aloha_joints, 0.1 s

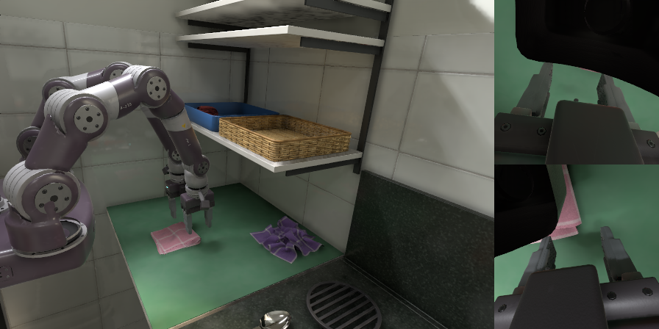R joints -18 30 29 94 7 22 -80, 449 -53 902, 8 7 -99, 100 2 8, 58. L joints -19 28 31 93 -3 24 -66, 438 62 902, 6 0 -100, -100 -2 -6, 58. Torso joints 736. Base. Camera 100 -836 1415, 53 79 -33, 84 -54 6
[-0.339, 0.497, 0.536, 1.630, -0.059, 0.422, -1.156, 0.62, -0.313, 0.527, 0.499, 1.638, 0.119, 0.384, -1.391, 0.62, 0.736, 0.000, 0.000, 0.000]

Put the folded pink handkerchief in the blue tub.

[-0.322, 0.569, 0.524, 1.575, 0.047, 0.447, -1.268, 0.54, -0.305, 0.602, 0.486, 1.574, 0.140, 0.436, -1.414, 0.55, 0.736, 0.000, 0.000, 0.000]
